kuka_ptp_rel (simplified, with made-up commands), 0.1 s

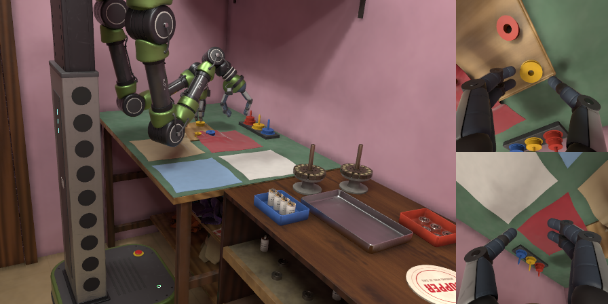R joints -25 7 132 -40 -102 -135, 485 -115 983, 20 2 -98, -77 62 -15, 49, tips 0 -34 145, 12 33 146, -12 33 146. L joints 1 5 111 -29 -87 -138, 521 285 851, 0 0 -100, 65 76 0, 52, tips 0 35 145, 12 -34 146, -12 -34 146. Torso joints 586. Base. Camera -405 -1582 1445, 47 81 -35, 87 -48 6

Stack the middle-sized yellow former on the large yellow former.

R: GRIP(49.8)
L: PTP_REL {A1 -0.01, A2 -0.30, A3 -0.13, A4 -0.01, A5 0.38, A6 0.21}
L: GRIP(52.2)
